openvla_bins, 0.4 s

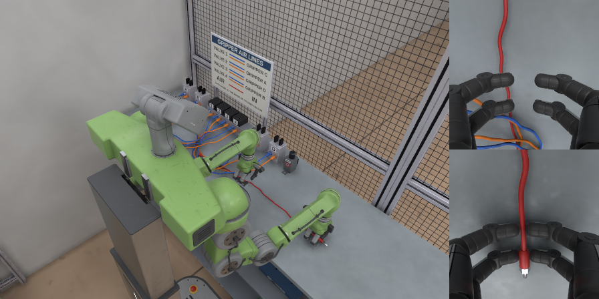R 380 370 1399, 0 73 68, 75 -45 48, 6, tips 18 -12 130, 18 10 130, -18 13 131, -18 -14 130. L 100 141 1554, 0 74 68, -70 48 -53, 22, tips 18 19 131, 18 -19 131, -18 -19 131, -18 19 131. Base. Camera 1217, 1 -73 -68

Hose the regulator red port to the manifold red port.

128 128 128 128 128 128 0 128 131 128 128 125 128 128 128 128 128 128 128 128 128 128 128 128 128 44 128 128 128 128 128 128 128 128 128 128 128 128 128 128 128
